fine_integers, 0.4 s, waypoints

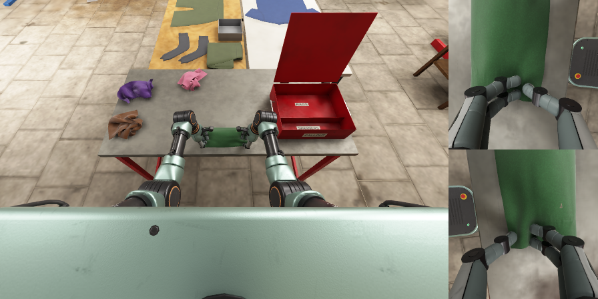R 550 -107 880, 14 24 -96, 99 -3 13, 18, tips 0 -18 145, 12 18 146, -12 17 146. L 550 100 881, 13 -24 -96, -99 -3 -13, 1, tips 0 8 140, 12 -11 143, -12 -10 143. Base. Head 0 63. Camera 117 0 1637, 45 0 -89, 0 -100 0
54991,-10651,88041,-21667,-21305,-4093,1825,0,-1803,14538,1152,1774,14636,-1151,1691,14606,54958,10016,88090,21639,-21288,4076,116,0,761,14023,1152,-1108,14295,-1151,-1022,14320,0,0,0,8,11009

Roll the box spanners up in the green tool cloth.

54989,-10638,88034,-21665,-21304,-4095,1967,0,-1854,14596,1152,1793,14665,-1151,1828,14697,54941,10025,88078,21640,-21287,4072,433,0,1076,14362,1152,-1131,14460,-1151,-1060,14495,2,-7,0,-9,11001
